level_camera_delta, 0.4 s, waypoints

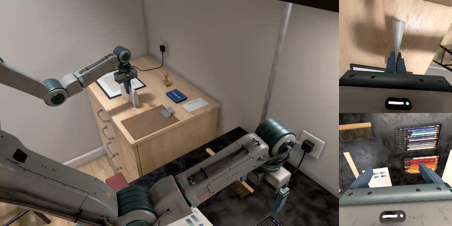R 220 609 421, 0 100 0, 53 0 -85, 110. L -257 695 1131, 0 100 0, -79 0 -61, 2. Camera 769, -3 60 80, 100 5 0

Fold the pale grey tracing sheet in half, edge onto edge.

R500500500500500500500 L508499506518500477503
